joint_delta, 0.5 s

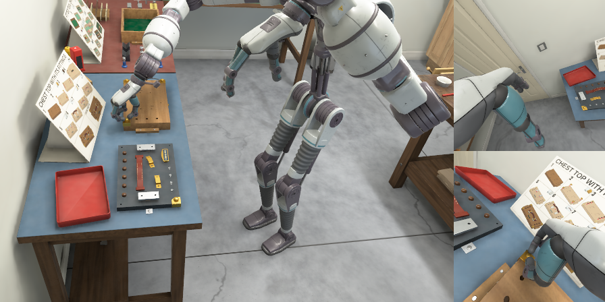R joints 78 53 -96 93 39 -42 65, 739 -285 850, 2 5 -100, 100 1 2, 3, tips 24 40 134, 27 71 136, 8 56 78. L joints 90 65 -42 103 73 -98 29, 645 427 1416, 0 0 -100, -100 0 0, 119, tips 21 14 152, 30 -130 154, 6 -130 154. Torso joints 556. Base. Camera 1181 1108 1906, -45 -63 -64, -86 51 10

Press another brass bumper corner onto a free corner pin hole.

R492495501490494506502498t501508497i501494497m500500500 L501498499498499500499500 B500500500
